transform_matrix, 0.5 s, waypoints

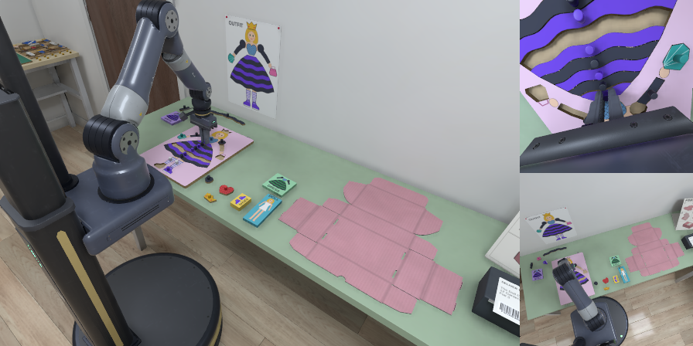R 491 112 29, 0 0 -100, -1 100 0, 10. Base. Camera -288 -776 763, 63 48 -61, 62 -79 2
matrix: -1.000 -0.012 -0.004 0.491 -0.012 1.000 -0.004 0.112 0.004 -0.004 -1.000 0.029; gripper: 0.010
base: 0.000 0.000 0.000

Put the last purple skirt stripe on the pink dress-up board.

matrix: -1.000 -0.012 -0.005 0.491 -0.012 1.000 -0.004 0.112 0.005 -0.004 -1.000 0.026; gripper: 0.024
